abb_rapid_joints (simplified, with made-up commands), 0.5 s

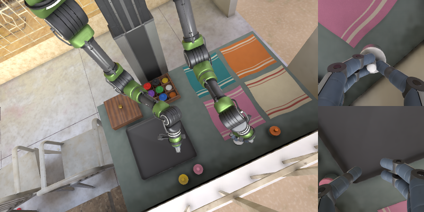R joints -25 10 93 -28 -74 -134, 550 -57 110, -1 0 -100, -94 34 1, 31, tips 0 -24 146, 12 24 147, -12 24 147. L joints -5 23 76 -27 -68 -137, 667 221 123, 0 1 -100, 82 58 1, 3, tips 0 16 144, 12 -2 146, -12 -8 146. Torso joints 720. Base. Camera 771 -46 1081, -43 -2 -90, 40 90 -20
T_ROB_R: MoveAbsJ [-24.9,9.8,92.7,-27.9,-73.9,-134.0], v10, fine, tool0;
T_ROB_R: g_MoveTo 30.6;
T_ROB_R: Set_thumb [0.0,-24.0,145.8];
T_ROB_R: Set_index [11.5,23.7,146.6];
T_ROB_R: Set_middle [-11.5,23.6,146.8];
T_ROB_L: MoveAbsJ [-4.6,23.3,75.6,-26.8,-68.0,-136.8], v10, fine, tool0;
T_ROB_L: g_MoveTo 3.3;
T_ROB_L: Set_thumb [0.0,15.6,144.4];
T_ROB_L: Set_index [11.5,-2.1,145.7];
T_ROB_L: Set_middle [-11.5,-7.6,146.0];
Set_torso [719.9];
Set_base [0.0,0.0,0.0];

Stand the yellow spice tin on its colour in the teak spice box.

T_ROB_R: MoveAbsJ [-16.0,25.1,70.2,-25.2,-63.4,-138.5], v300, fine, tool0;
T_ROB_R: g_MoveTo 30.9;
T_ROB_R: Set_thumb [0.0,-24.1,145.8];
T_ROB_R: Set_index [11.5,24.3,146.5];
T_ROB_R: Set_middle [-11.5,24.1,147.1];
T_ROB_L: MoveAbsJ [-14.0,9.2,96.3,-29.5,-78.3,-132.2], v300, fine, tool0;
T_ROB_L: g_MoveTo 0.0;
T_ROB_L: Set_thumb [0.0,5.9,140.7];
T_ROB_L: Set_index [11.5,3.3,143.9];
T_ROB_L: Set_middle [-11.5,3.4,141.1];
